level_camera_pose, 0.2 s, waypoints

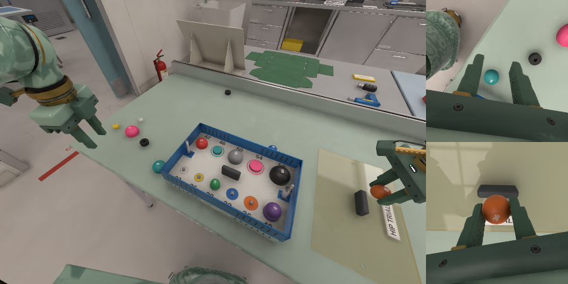R 413 365 147, 1 100 0, 21 0 98, 33. L -307 295 266, 0 100 1, 7 -1 100, 36. Base. Camera 458, 0 76 65, 100 0 0
R603591287501600500521500598033 L423574317500600501507499600036 B500500500

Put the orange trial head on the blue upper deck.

R588587288501600500521499598000 L423574317500600501506499600036
